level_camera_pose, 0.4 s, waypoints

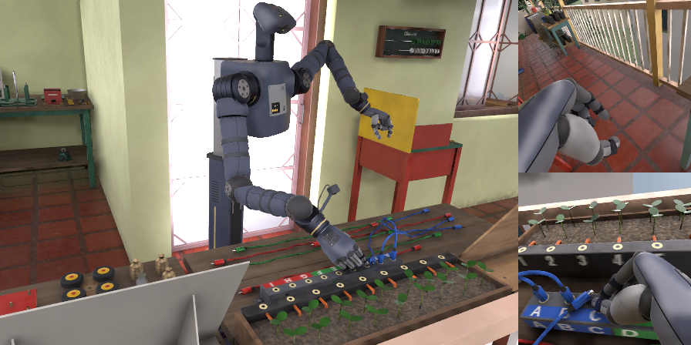R 303 565 960, 70 70 16, 28 -6 -96, 0, tips 18 41 124, 17 51 125, 6 44 71, -10 40 63, -21 39 57. L 559 398 1745, 22 92 -33, -97 18 -13, 15, tips 15 -26 124, 15 -68 125, 7 -44 74, -10 -40 66, -22 -39 60. Base. Camera 611, 1 32 95, 100 -4 0
R576641490570570516528494404000t500500500i500500500m500500500r500500500l500500500 L640600686522592467403518487015t500500500i500500500m500500500r500500500l500500500 B500500500

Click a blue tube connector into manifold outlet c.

R576640490569570518528497404012t497485501i498517500m500500504r500500502l500500502 L640600686521592467403518487015r500501500
